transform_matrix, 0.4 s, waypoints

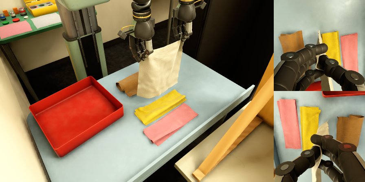R 503 2 298, 3 0 -100, -99 -10 -3, 0, tips 0 -6 145, 23 -4 145, 0 9 149, -23 -4 145. L 502 224 302, 4 5 -100, 97 -24 2, 0, tips 0 7 145, 23 4 144, 0 -9 150, -23 4 144. Base. Camera 984 -375 714, -58 41 -70, 60 80 -2
right matrix: 0.098 -0.995 0.030 0.503 -0.995 -0.099 -0.003 0.002 0.006 -0.030 -1.000 0.298; gripper: 0.000; thumb: 0.000 -0.006 0.145; index: 0.023 -0.004 0.145; middle: 0.000 0.009 0.149; ring: -0.023 -0.004 0.145
left matrix: 0.240 0.970 0.037 0.502 0.969 -0.242 0.048 0.224 0.056 0.025 -0.998 0.302; gripper: 0.000; thumb: 0.000 0.007 0.145; index: 0.023 0.004 0.144; middle: 0.000 -0.009 0.150; ring: -0.023 0.004 0.144
base: 0.000 0.000 0.000

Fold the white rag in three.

right matrix: 0.093 -0.995 0.037 0.468 -0.996 -0.094 -0.002 0.002 0.005 -0.036 -0.999 0.295; thumb: 0.000 0.004 0.140; middle: 0.000 -0.003 0.144; ring: -0.023 -0.005 0.145
left matrix: 0.239 0.970 0.043 0.468 0.969 -0.241 0.046 0.224 0.055 0.031 -0.998 0.298; thumb: 0.000 -0.003 0.140; index: 0.023 0.003 0.144; middle: 0.000 0.005 0.144
